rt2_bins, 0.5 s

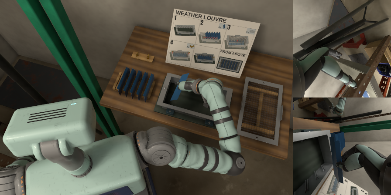R 317 -459 1013, 54 -19 -82, 40 91 5, 0, tips 15 34 104, 16 44 105, 4 40 105. L 342 206 738, -46 74 -49, -87 -27 40, 81, tips 13 10 103, 18 -89 104, 3 -90 105. Base. Camera -167 -179 1968, 44 -9 -89, -28 -96 -5

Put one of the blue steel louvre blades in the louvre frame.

0 118 114 119 131 125 129 255 128 128 128 128 128 128 128 128 128 128 128 128 128 128 128 0 128 128 128 128 128 128 128 128 128 128 128 128
